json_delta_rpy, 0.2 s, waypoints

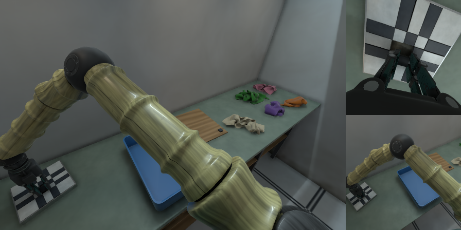R 739 240 49, 0 0 -100, 26 -97 0, 25. Base. Camera 122 -50 707, 66 -46 -60, -57 -82 0

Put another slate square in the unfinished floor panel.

{"arm": {"position": {"x": 0.2, "y": 0.0, "z": -3.2}, "grip": 0.18}}
